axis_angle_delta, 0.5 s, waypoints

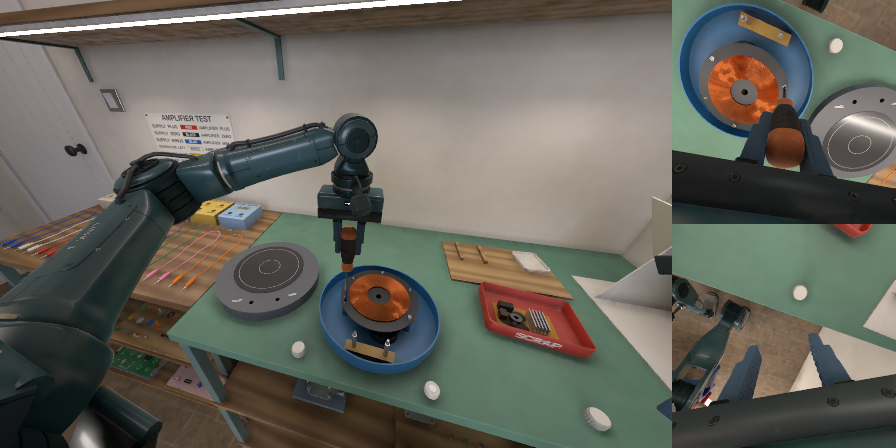R 367 -310 175, -1 -1 -100, 64 -77 0, 54. L 460 137 212, 0 1 -100, -22 97 1, 29. Base. Camera 113 32 481, 80 30 -51, 35 -94 0

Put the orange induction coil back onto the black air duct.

right position: 0.0 0.0 0.0
left position: -0.1 -0.1 -0.2; rotation: -0.01 0.01 -1.00 30.9; gripper: 0.0
base: 0.0 0.0 0.0
